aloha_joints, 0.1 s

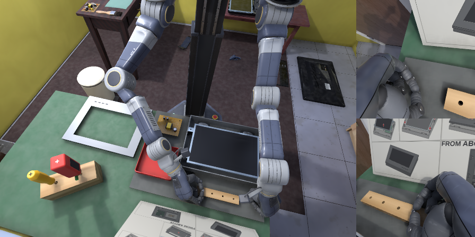R joints 26 57 -89 55 102 -18 17, 644 4 863, -1 77 -63, 100 2 0, 0, tips 17 35 106, 19 54 108, 7 44 67, -10 41 59, -21 40 54. L joints 0 55 -14 41 -3 -80 45, 662 186 853, -22 -16 -96, -78 -57 28, 0, tips 18 -38 106, 20 -53 108, 7 -44 67, -9 -41 59, -21 -40 54. Torso joints 601. Base. Camera 760 -86 1576, -52 -3 -86, -8 100 1
[0.007, 0.965, -0.241, 0.717, -0.061, -1.404, 0.792, 0.00, 0.018, -0.038, 0.106, 0.020, -0.053, 0.108, 0.007, -0.044, 0.067, -0.009, -0.041, 0.059, -0.021, -0.040, 0.054, 0.460, 1.002, -1.549, 0.968, 1.789, -0.319, 0.302, 0.00, 0.017, 0.035, 0.106, 0.019, 0.054, 0.108, 0.007, 0.044, 0.067, -0.010, 0.041, 0.059, -0.021, 0.040, 0.054, 0.601, 0.000, 0.000, 0.000]

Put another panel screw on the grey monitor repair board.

[0.007, 0.964, -0.241, 0.719, -0.061, -1.405, 0.792, 0.00, 0.018, -0.042, 0.104, 0.020, -0.048, 0.106, 0.007, -0.044, 0.067, -0.010, -0.041, 0.059, -0.021, -0.040, 0.054, 0.457, 1.035, -1.598, 0.980, 1.750, -0.300, 0.380, 0.00, 0.018, 0.038, 0.105, 0.019, 0.052, 0.107, 0.006, 0.044, 0.067, -0.011, 0.041, 0.060, -0.021, 0.040, 0.054, 0.601, 0.000, 0.000, 0.000]
